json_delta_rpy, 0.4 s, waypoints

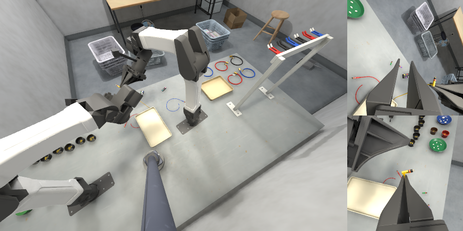R 325 -66 224, -15 78 -60, 95 29 14, 2. L 305 27 223, 83 1 -56, 37 -76 54, 20. Camera -108 -38 626, 38 -28 -88, -59 -81 0

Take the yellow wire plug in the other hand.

{"right": {"position": {"x": 12.4, "y": 17.8, "z": 2.6}, "rotation": {"roll": 1.7, "pitch": 9.7, "yaw": -6.1}, "grip": 0.00}, "left": {"position": {"x": -3.3, "y": -42.2, "z": 28.2}, "rotation": {"roll": 9.4, "pitch": -5.5, "yaw": -9.5}}}
